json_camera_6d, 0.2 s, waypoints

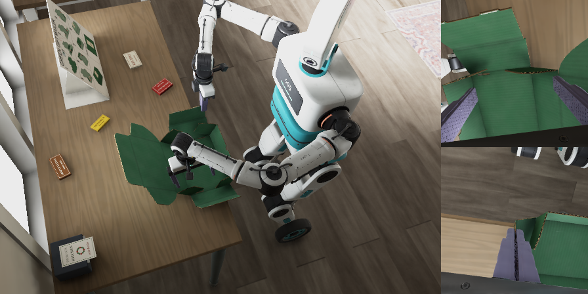R -70 -164 1732, -5 55 83, 34 79 -51, 2. L -93 115 1562, 10 48 87, -94 33 -7, 126. Base. Camera 1514, 6 -53 -85
{"right": {"position": [-0.070, -0.164, 1.732], "rotation": [0.940, -0.258, 0.224, 0.338, 0.791, -0.509], "gripper": 0.002}, "left": {"position": [-0.093, 0.115, 1.562], "rotation": [0.321, 0.815, -0.482, -0.941, 0.331, -0.068], "gripper": 0.126}, "base": [0.000, 0.000, 0.000]}

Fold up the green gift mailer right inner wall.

{"right": {"position": [-0.070, -0.163, 1.732], "rotation": [0.940, -0.257, 0.224, 0.338, 0.793, -0.508], "gripper": 0.000}, "left": {"position": [-0.083, 0.134, 1.580], "rotation": [0.313, 0.817, -0.485, -0.946, 0.315, -0.081], "gripper": 0.126}, "base": [0.000, 0.000, 0.000]}
